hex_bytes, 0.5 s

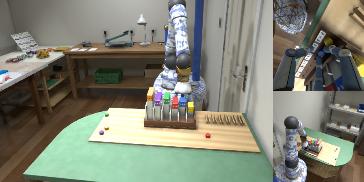R 213 557 1084, -2 99 -10, -19 -10 -98, 30, tips 0 -23 146, 19 12 145, -19 13 146. Base. Camera 596, -2 38 92, 100 5 0

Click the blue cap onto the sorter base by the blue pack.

7F88207497AE803800DF980085B8007BC7D08018567C0803800800800
